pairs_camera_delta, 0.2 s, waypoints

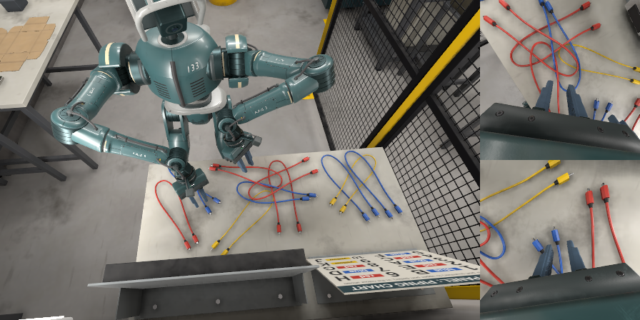R -146 152 876, 25 74 63, -83 50 -26, 28. L 26 21 868, 33 68 66, -62 68 -39, 28. Base. Camera 887, -2 -49 -87

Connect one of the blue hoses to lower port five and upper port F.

R: position x=+0 y=+3 z=+3 rotation rx=-0.1 ry=+0.0 rz=+0.0 | L: position x=+0 y=+0 z=+0 rotation rx=+0.1 ry=+0.3 rz=+0.6 | base forward=+1 left=-1 turn_left=+0.0
